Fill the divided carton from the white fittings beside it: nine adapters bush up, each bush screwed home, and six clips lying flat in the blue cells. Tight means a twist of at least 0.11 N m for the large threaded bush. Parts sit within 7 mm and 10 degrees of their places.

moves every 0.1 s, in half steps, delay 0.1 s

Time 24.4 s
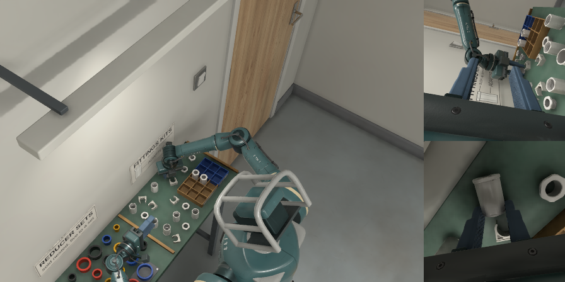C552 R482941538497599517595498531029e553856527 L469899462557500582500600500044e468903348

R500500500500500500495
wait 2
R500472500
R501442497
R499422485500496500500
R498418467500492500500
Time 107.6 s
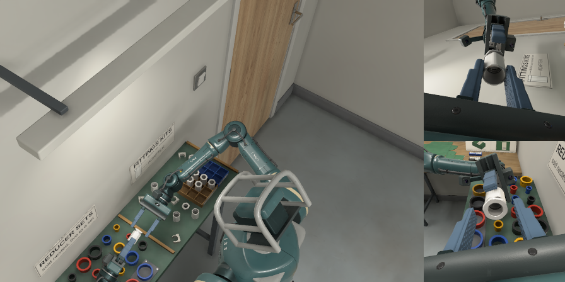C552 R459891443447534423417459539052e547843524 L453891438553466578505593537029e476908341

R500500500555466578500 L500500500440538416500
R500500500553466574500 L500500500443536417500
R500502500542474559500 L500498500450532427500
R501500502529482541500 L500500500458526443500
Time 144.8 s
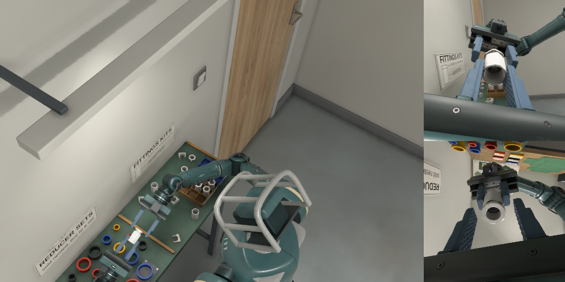C552 R458890443447534423581546464052e554886518 L453891438553466578584513448029e467896335

R500500500525484534500 L500500500478514467500
L500500500492504489500
R500500500
R500500500500500500473
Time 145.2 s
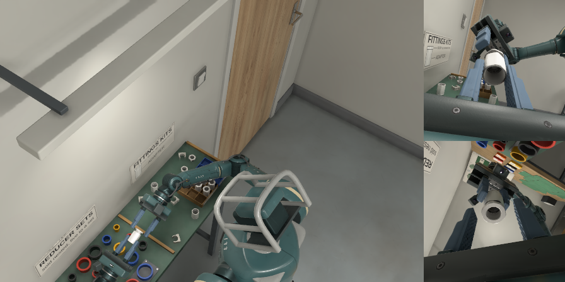C552 R458890443447534423575561475052e554887517 L453891438553466578581495442029e466895335

hold
hold
hold
hold
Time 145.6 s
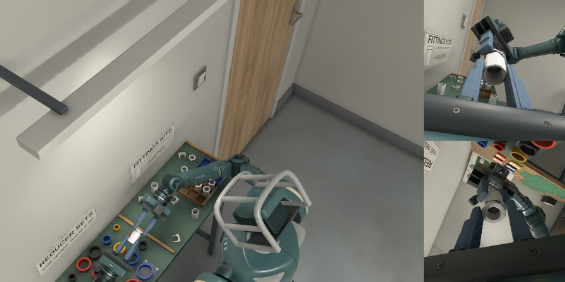C552 R458890443447534423575561475031e554887517 L453891438553466578581495442029e466895335

hold
R502500499496502497500 L500498500502500504500
R502500499489506483500 L500498500510494515500
R502502499478514467500 L498500501523486531500
R500502500463524447500 L498500501540476554500
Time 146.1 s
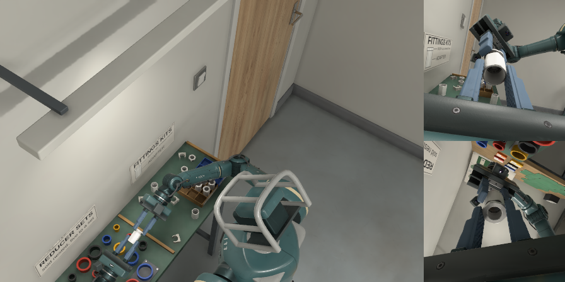C552 R458890443447534423579553469030e554886518 L453891438554467578583505445029e466896335

R500500500451532429500 L498498501551468570500
R500500500445536421500 L500498500557464578500
R500502500444536419500e499480512 L500500500558462580500
R500502500445536418500 L500500500557462578500
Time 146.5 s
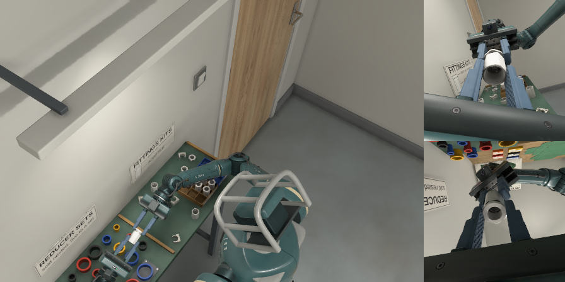C552 R458890443447533422581491442030e554883519 L453891438554467577573564477029e470901337

R498500501445538418500 L498498501558464580500
R498500501446538420500 L500498500558464580500
R499502503445538418500 L500500500557464578500
R499502503445538418500 L500500500555464579500
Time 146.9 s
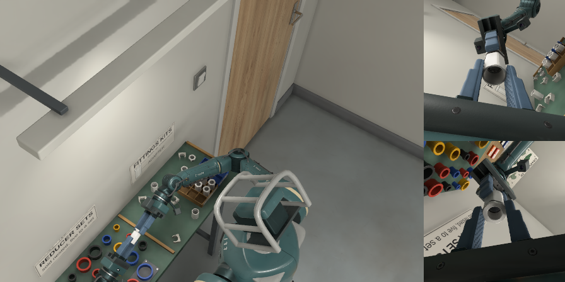C552 R458890442447533422538427443030e553879521 L453891438553466577522594526029e475908341

R498502501445538418500 L500498500556464581500
R498502501448536419500 L500498500558464580500
R499502503447536417500 L500498500558466580500
R499502503445536418500 L500498500556466581500
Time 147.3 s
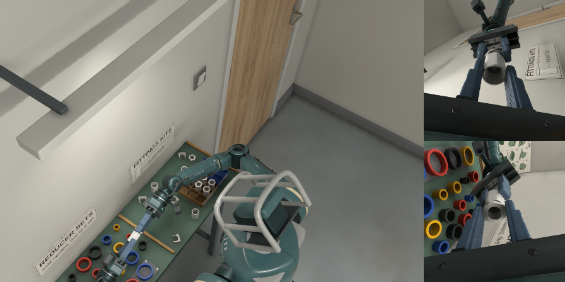C552 R458890442447533422473406479030e552874523 L453891438553466578457568559029e480913346

R501504502445536418500 L500498500556466581500
R500504500447536417500 L500498500558466580500e526522536
R498504501447536417500 L500498500558466580500
R501504502445536418500 L500498500558464580500
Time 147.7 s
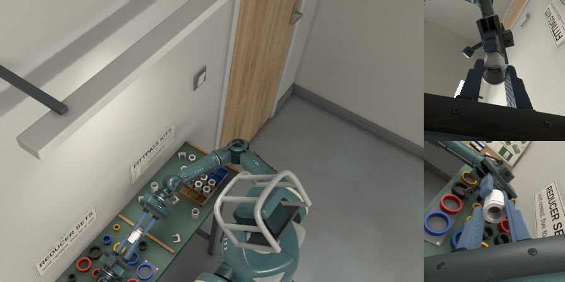C552 R458890442446533422424442528030e551867525 L453891438553466578418501557029e485917353

R501502502445536418500 L500496500558466580500
R500502500445536418500 L500496500558466580500
R500504500447534422500 L497498499556466577500
R500504500458526438500 L497498499545472560500
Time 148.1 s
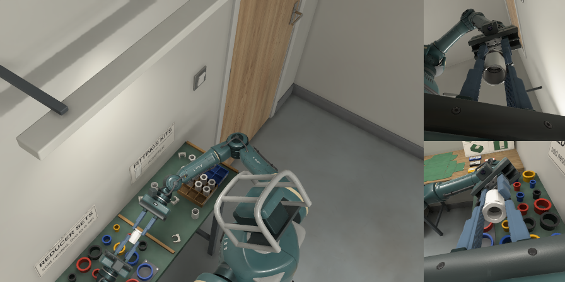C552 R458890442446533422421511560030e550860525 L453891438554467577428434522029e489920359

R500502500471520454500 L498498501531480542500
R502502499485510476500 L498498501517490523500
L498498501506496506500
R502504499501500497500
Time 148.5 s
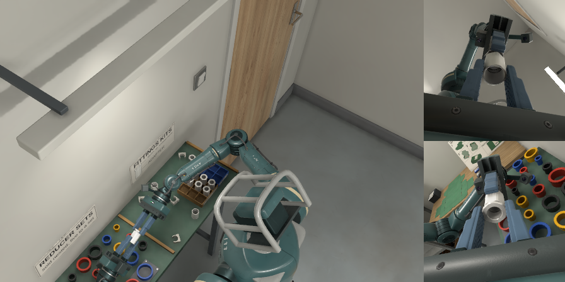C552 R458890442446533423436543563030e549857525 L453891438554467577448415500029e490920361

hold
hold
R502504499500500500512
hold
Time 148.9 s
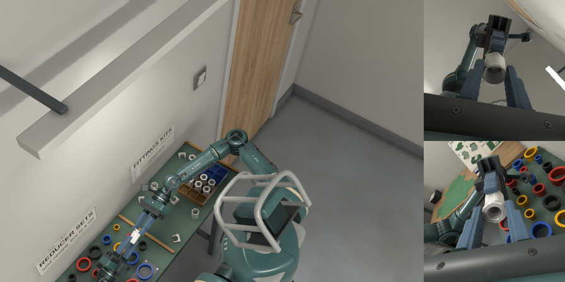C552 R458890442446534423436544563031e549857525 L453891438554466577448415499029e490920361

hold
hold
R500498500505498504510 L502502499498502496490
R500498500518488525500 L502502499489508483500
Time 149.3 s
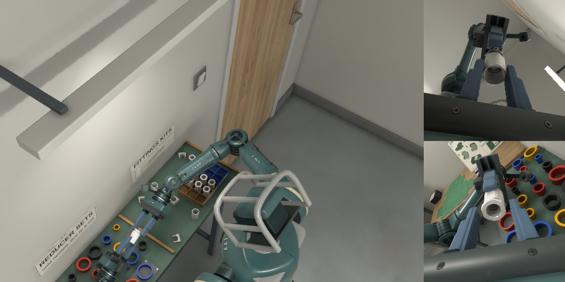C552 R458890442446534423436543563047e549857525 L453891438553466577447415499029e490921361

R500500500534478548500 L500500500476514467500
R500502500546472566500 L500500500462524445500
R502500499555466578500 L502500499449532425500
R500500500557462583500 L501500497443536417500
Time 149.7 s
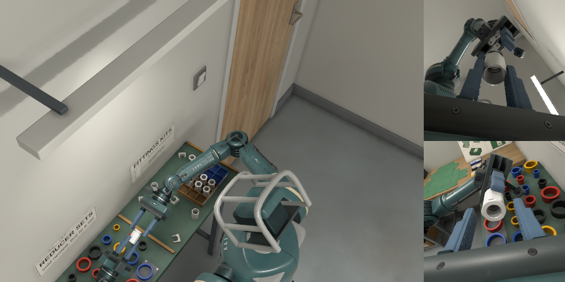C552 R458890442446534423417497556052e550862525 L453891438554466577425438525029e488919357

R500500500558462585500 L499500498440536416500
R500502500558462585500 L500500500440536416500
R500500500558462585500 L502498499442536415500
R500500500558462585500 L502498499442536415500
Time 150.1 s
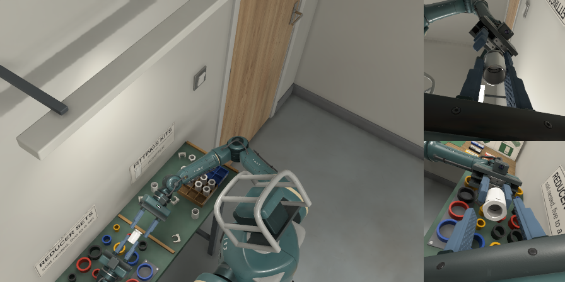C552 R458890442447534422432429515052e552870524 L453891438553466577420510559029e484916350

R500500500558462585500 L500500500442536415500
R500500500558462585500 L500500500442536415500
R499500498558464585500 L500500500443536417500
R499500498558462585500 L500498500443536417500
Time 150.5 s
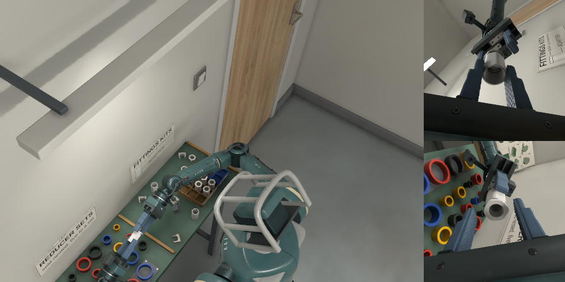C552 R458890443447534423492407465052e553877522 L453891438553466578467576556029e479911343

R502500499557462583500 L499498498441536418500
R500500500558462585500 L499500498440538416500
R500500500558462585500 L500500500442536415500
R500500500558462585500 L500500500442536415500
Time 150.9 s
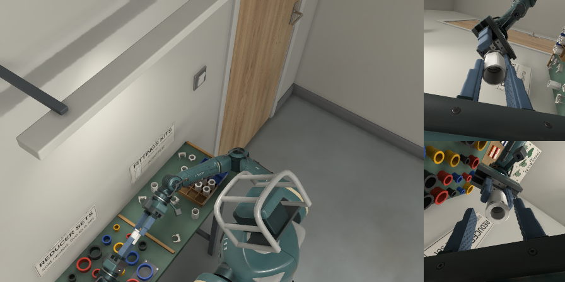C552 R458890442447534423556446437052e553882520 L453891438553466578534592517029e473905339

R500500500558462585500 L500500500442536415500
R500500500558462585500 L498500501440538416500
R500500500557462583500 L498500501445536421500
R500502500550466573500 L500500500455528436500
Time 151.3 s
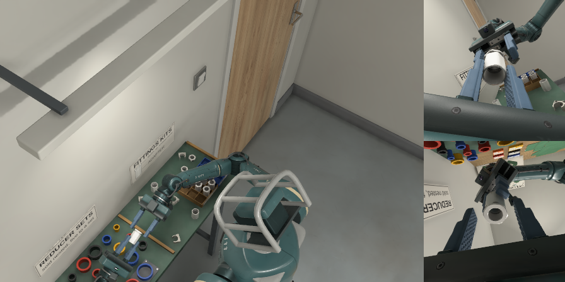C552 R458890442447534423585520450052e553886518 L453891438553466578580550467029e468898336

R500500500540474558500 L500500500469520455500
R500500500522484533500 L500500500483510477500
R500500500508494511500
hold
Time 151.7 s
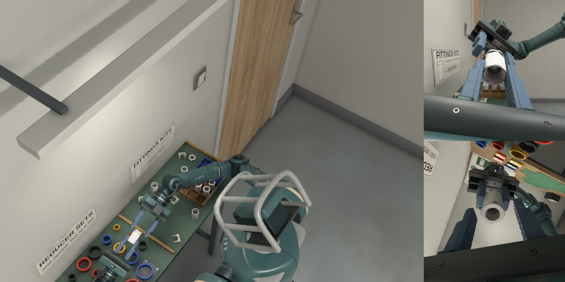C552 R458890442447534422577559473052e553887517 L453891438553467578585518450029e467896335

R500500500500500500467
R500500500
hold
hold
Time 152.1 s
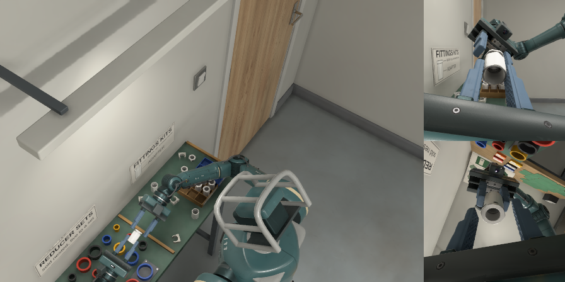C552 R458890442447534422576559474039e553887517 L453891438553467578585518450029e467896335

hold
hold
R502500499498502496500 L498498501503498501500
R502500499487508480500 L498498501514492518500
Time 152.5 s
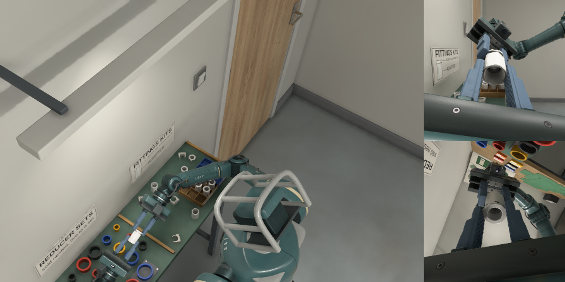C552 R458890443447534422576559473030e553887517 L453891438554467577584519450029e467896335

R501502497473516462500 L498498501528482540500
R501502497459526440500 L500500500542472559500
R502502499448534423500 L500498500555466575500
R502502499443536417500 L500498500559464582500
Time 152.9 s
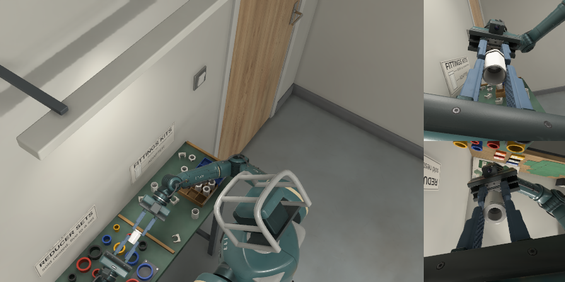C552 R458890442447534423585521451030e553885518 L453891438553466578577556471029e470901337

R500502500443536417500 L500500500558464585500
R500502500444536416500e497476511 L502500499560464584500e528536519
R500500500442536415500 L503500501560464584500
R498500501443538417500 L501498502560464584500
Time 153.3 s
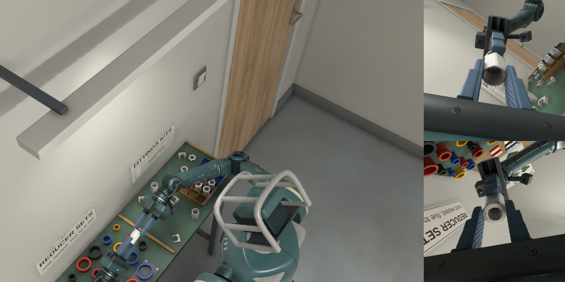C552 R458890442447534422559449438030e553882520 L453891438553466578528594521029e475908340

R498500501444538416500 L500498500560464584500
R498502501444538414500 L502500499560464584500
R498504501444538414500 L502500499560462584500
R497504504444538416500 L501498502560464584500
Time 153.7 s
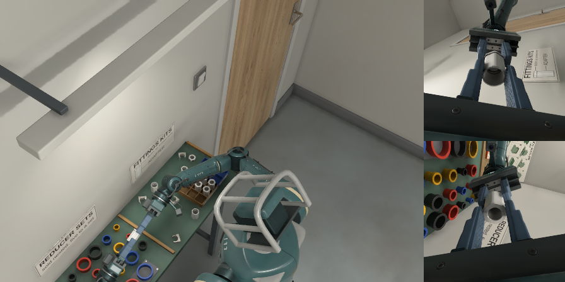C552 R458890441447533422497407463030e552877522 L453891438553466578461572557029e481913345

R497504504444538416500 L501496502560464584500
R497504504444538416500e495460512 L502496499560464584500
R497504504444538414500 L502496499561466585500
R497506504446538415500 L500496500560466584500
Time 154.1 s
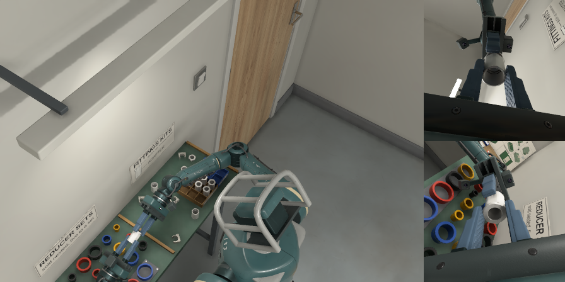C552 R458889441447533422438422510030e551870524 L453892438553467578418506557029e485917352

R497506504446538415500 L500496500562466583500
R499504503444538416500 L500494500562466583500
R499504503444536416500 L500494500559466582500
R499504503453532428500 L500496500551470570500
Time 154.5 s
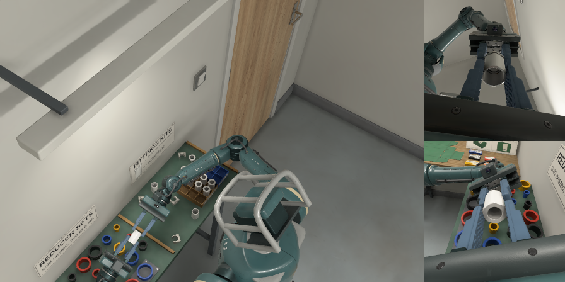C552 R458890441447533422416485552030e550862525 L453892438554467578427435523029e489920359

R498504501463526443500 L500496500543476556500
R498504501471520459500 L500496500533482541500
R498504501480514470500 L500498500522486529500
R500504500486510478500 L500498500516490521500
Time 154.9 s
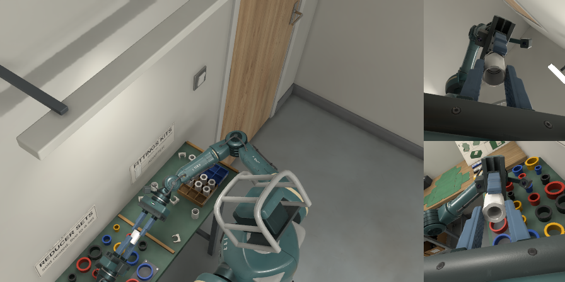C552 R457890442447534422428530563030e549858525 L453891438554467578456410492029e490921362

R500504500492506484500 L500498500512494514500
R502502499493504488500 L500498500510494511500
R503502496494504489500 L498498501507496510500
R503504496
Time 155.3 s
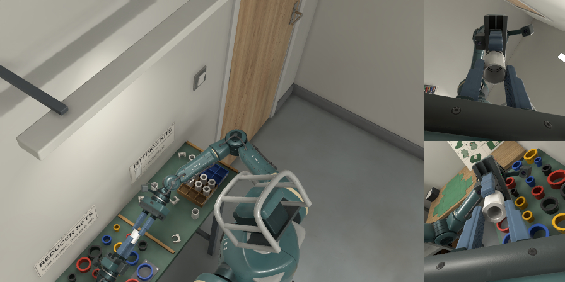C552 R457890442446534423435541564030e549856525 L453891438554466577465408483029e491921363

hold
hold
hold
L500498500503496501513
hold
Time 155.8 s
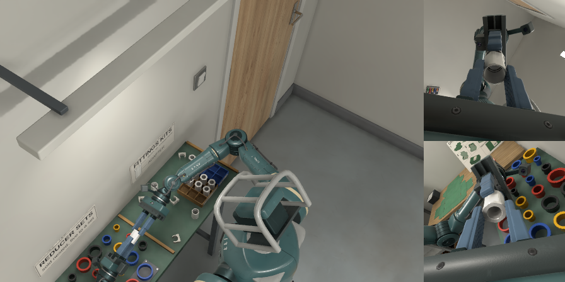C552 R457890442446534423436542564030e549856525 L453891438554466577467407483029e491921363

hold
hold
R509492513
R527482538
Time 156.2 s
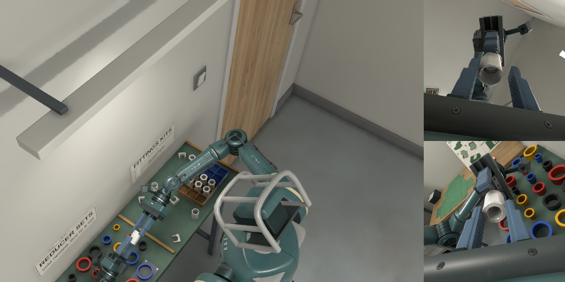C552 R458890442447535423436544564030e549856525 L453891438553466578467407481042e491921363

R540486558506496499500
R544506565520488494500e543480521
R540524567529484491500e533472516 L500502500488508481503
R536530564532482492500 L500502500465522451500
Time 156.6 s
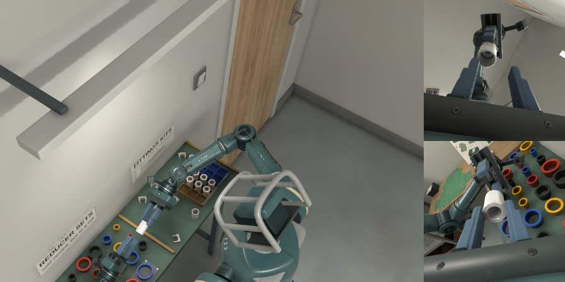C552 R466890454452543424434539564030e559851530 L453891438553466578466408483043e491921363

R536530564532482492500 L500500500448532428500
R535530563534482491500 L500500500443534422500
R536532564534482491500 L500500500442534420500e487486475
R536530564534482491500 L500500500445534421500
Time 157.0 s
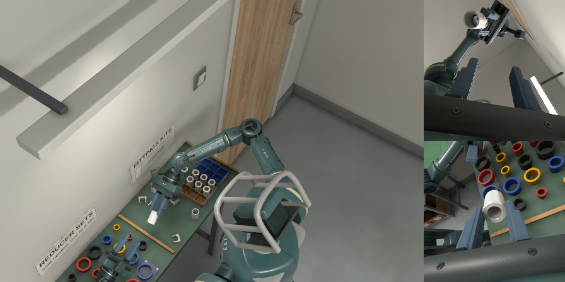C552 R474897469465564432427527563030e563845531 L453891438554467578425440526045e488919357

R536530564534484491500 L500502500445534421500
R536530564534484491500 L500502500442534420500
R536530564532482492500 L499500498442534420500
R535528565532482492500 L499500498445534421500
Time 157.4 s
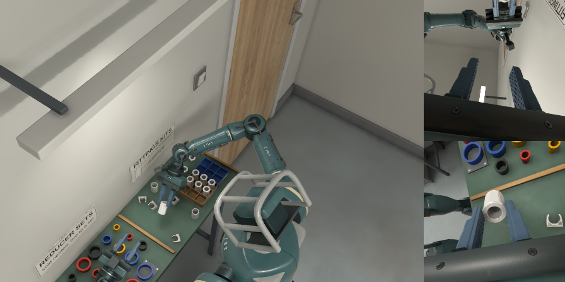C552 R482903483477581446421517558030e565840532 L453891438554468578420509559045e483916351

R535528565534482491500 L500500500445534421500
R536528567534484491500 L500500500442534420500
R535528565534484491500 L500500500443534422500
R536526567534482491500 L502500499443534422500
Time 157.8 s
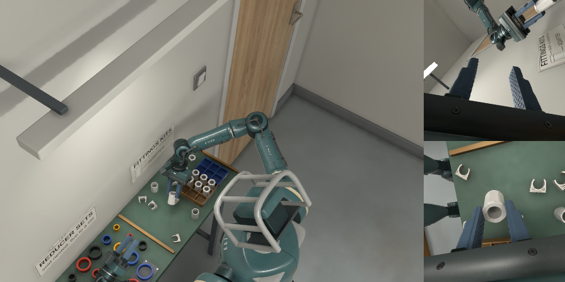C552 R490910497489593466414508551030e567837532 L453891438555467577462573557045e479911345

R536526567534482491500 L500500500442534420500
R536526567534484491500 L500500500442534420500
R531524563529484491500 L499500498445534421500
R527520556526486493500 L501500497445534421500
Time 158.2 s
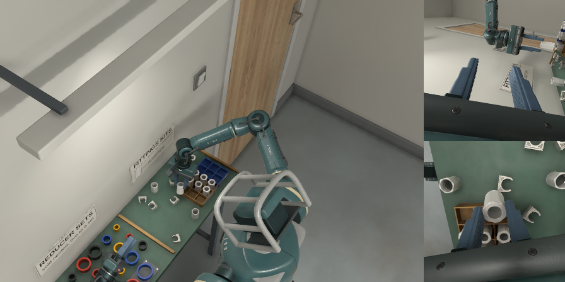C552 R498915512498599489408502540030e568835532 L453891438555467577527594521045e474906341

R518512538520490494500 L500500500457526439500
R508506516 L500500500478514471500
hold
L500500500500500500500
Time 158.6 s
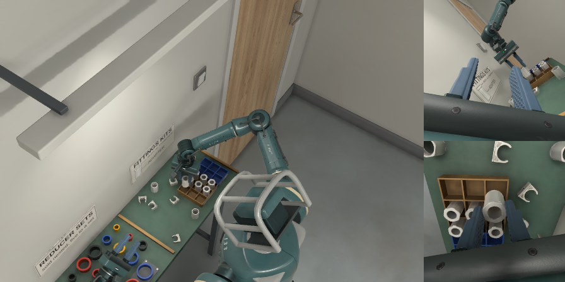C552 R501918519502600500406501534030e568834531 L453891438555467576559580492045e471903339

hold
R499508498501500502500
R497522499e495500498
R497538499503498501500e491514500
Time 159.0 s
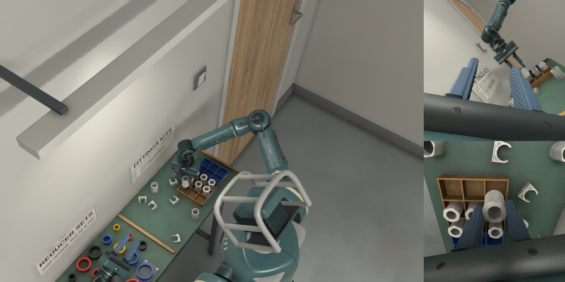C552 R501919519501600501406501534030e568834531 L453891438555467576559580492045e471903339

R496548502504498503500e493532504
R498550501e496536505
R500542500e495528503
R500530500
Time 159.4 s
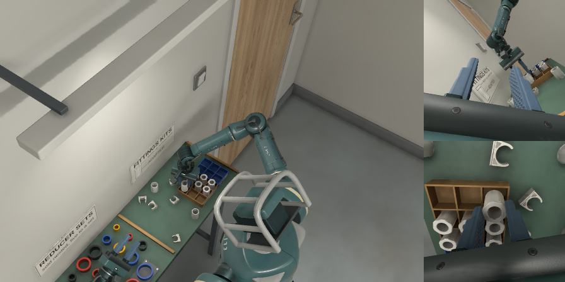C552 R500929519500600502406499533030e566841532 L453891438555467576559580492045e471903339

R498516501
R500508500500500500510
R500500500500500500509
hold
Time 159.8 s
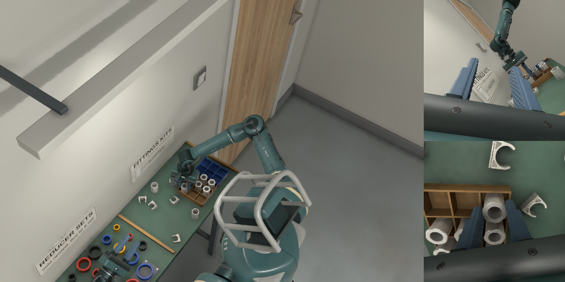C552 R500933519500600502406499533040e565842532 L453891438555467576559580492045e472903339

hold
hold
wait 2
R503474492500498500500
R508452480500492500500
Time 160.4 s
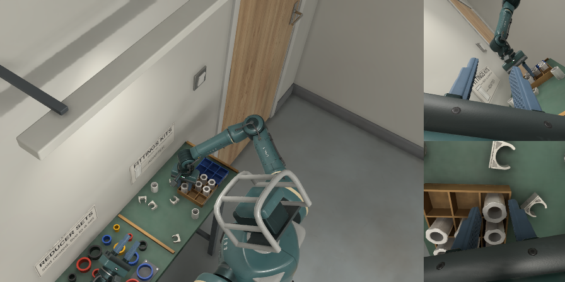C552 R500932519500600502406499533039e566841532 L453891438555467576559580492045e472903339

R521464450500482500500
R532490420497472499500
R536502406497468499500
R536504406497468499500
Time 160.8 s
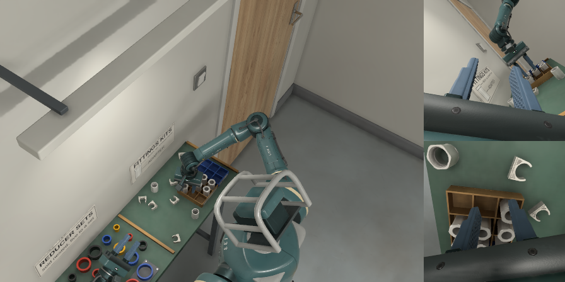C552 R505926506500600501402499518039e568838532 L453891438555467576559580492045e472903339

R533506417499472498500e477492492
R525506432499476498500
R514504463 L500500500
R505502488497496499500
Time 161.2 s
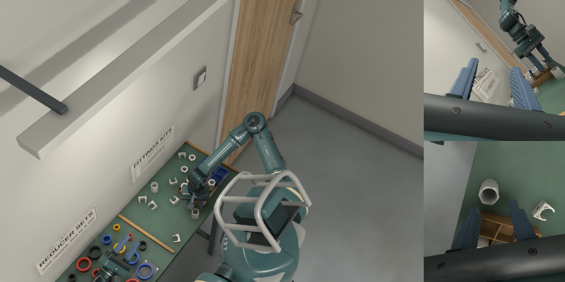C552 R512927489500600501400500498039e564837531 L453891438555467576559580492045e471903339

hold
hold
hold
hold
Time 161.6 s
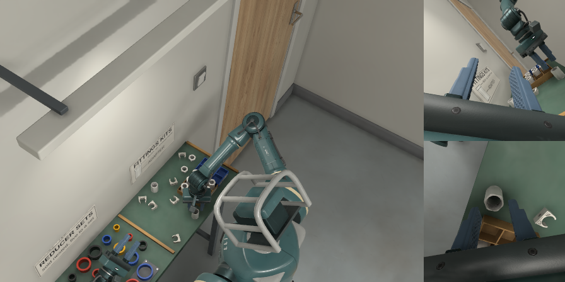C552 R512927489500600500400500498039e564837531 L453891438555467576559580492045e472903339

R501518502500502500500
R501536502501504502500
R501542502
R500538500500502500486
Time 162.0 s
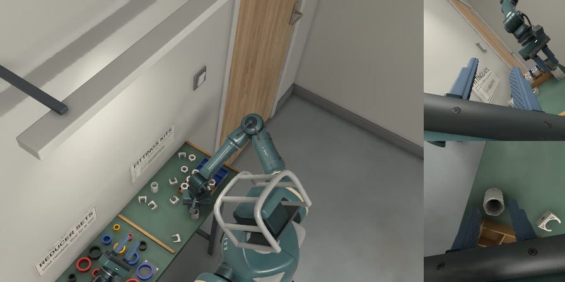C552 R512933489500600500400500500039e563841531 L453891438555467576559580492045e472903339

R500520500500502500500
hold
hold
hold
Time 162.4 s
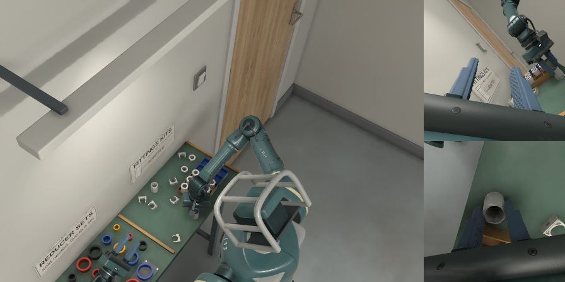C552 R512935489500600500400500501029e562842531 L453891438555467576559580492045e472903339

R500500500500500500495
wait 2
R499468498 L500500500476514467500
R495436496498500501500 L500500500451528433500
R482424483489500508500e523464501 L500500500443534422500
R465430469479500516500 L500500500443534422500
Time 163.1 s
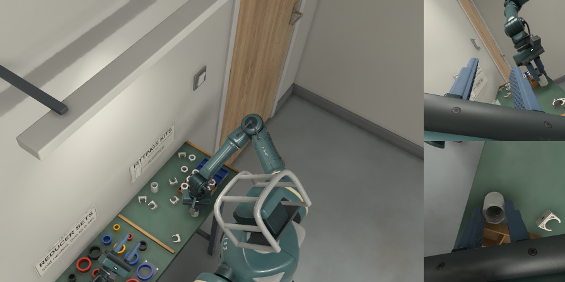C552 R511927488499600499400499501029e566837531 L453891438555466576578553467045e469900337

R452442460474500518500 L500500500440536421500
R447458456470500520500 L500500500441536423500
R446466454469500523500 L499500498442534420500
R446466454469500523500 L499500498443534422500
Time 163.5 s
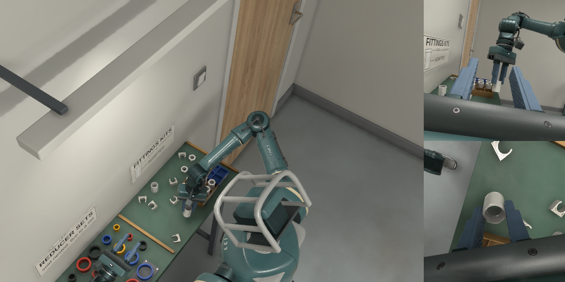C552 R501915479484596479401484502029e568838532 L453891438556467576576483437045e464894336

R446464454469500523500 L500500500443534422500
R445466456469500523500 L500500500441534423500
R445464456469500523500 L500500500440536421500
R447464456469500523500 L500500500442534420500
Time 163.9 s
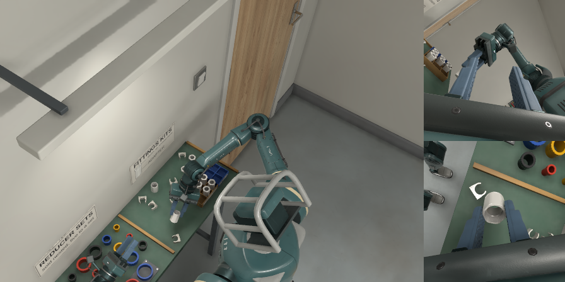C552 R489907469468585457405469508029e567843533 L453891438555467576529422445045e461888335

R447462456469500523500 L500500500443534422500
R447462456469500523500e484528495 L502500499447532426500
R448462457469500523500 L500500500467520454500
R448462457469500523500 L500500500487508484500
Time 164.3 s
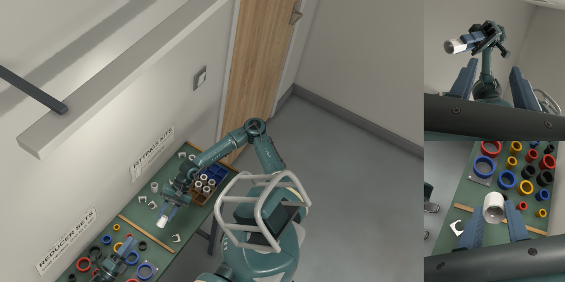C552 R477899460456566440412456517029e564850532 L453891438555466576470407481045e459884335

R450460456468500521500
R451460458470500520500 L500500500
R456466464475500520500
R464472471479500516500
